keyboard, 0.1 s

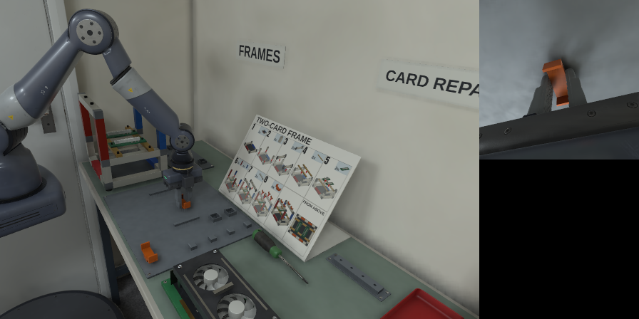R -153 533 831, 0 100 1, 82 0 57, 22. Base. Camera 547, 2 41 91, 100 -5 0

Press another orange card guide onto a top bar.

> x22
